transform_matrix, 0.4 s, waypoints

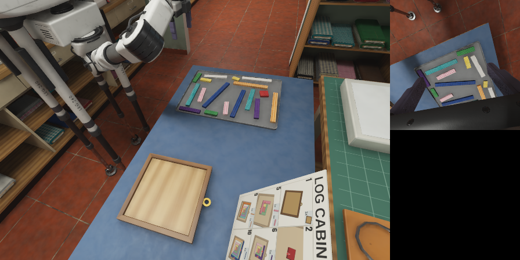R 471 295 276, 0 0 -100, 0 100 0, 110. Base. Camera 983 -422 638, -37 52 -77, 87 49 -9
matrix: -1.000 0.000 -0.001 0.471 0.000 1.000 0.000 0.295 0.001 0.000 -1.000 0.276; gripper: 0.110
base: 0.000 0.000 0.000

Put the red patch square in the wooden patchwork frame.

matrix: -1.000 0.000 0.000 0.471 0.000 1.000 0.000 0.295 0.000 0.000 -1.000 0.276
base: 0.040 0.045 -0.042
